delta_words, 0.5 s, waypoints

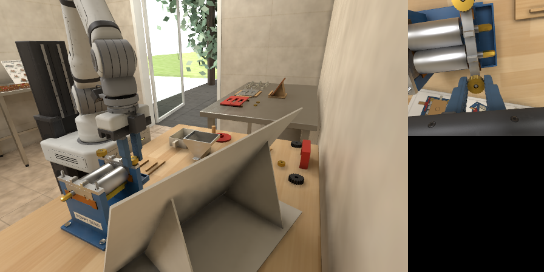R -175 247 447, 1 100 1, 47 -1 88, 23. Base. Camera 1245, -1 39 92, 100 2 0

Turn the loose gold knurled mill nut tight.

R left 1 up 1 away 1 cw 14 tipleft 1 open 15 B500500500
